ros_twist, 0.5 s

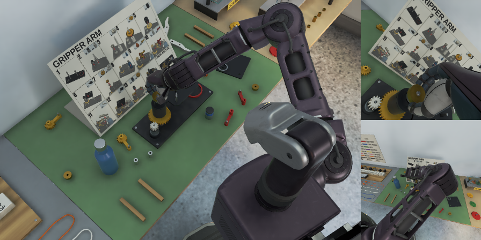R 522 2 168, 0 0 -100, 97 26 0, 31, tips 12 18 105, 20 62 105, 5 60 106, -8 33 56, -18 33 50. Base. Camera -52 250 1022, 46 -26 -85, -50 -87 0

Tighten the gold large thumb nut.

twist: {linear: {x: 0.000, y: 0.000, z: 0.000}, angular: {x: 0.00, y: 0.00, z: 0.00}}
gripper: {position: 0.013}
thumb: {thumb_x: 0.004, thumb_y: 0.049, thumb_z: -0.016}
index: {index_x: -0.004, index_y: -0.030, index_z: -0.006}
middle: {middle_x: -0.001, middle_y: -0.021, middle_z: -0.009}
ring: {ring_x: 0.000, ring_y: -0.002, ring_z: -0.008}
little: {little_x: 0.002, little_y: 0.000, little_z: -0.007}
cmd_vel: {linear: {x: 0.000, y: 0.000}, angular: {z: 0.000}}
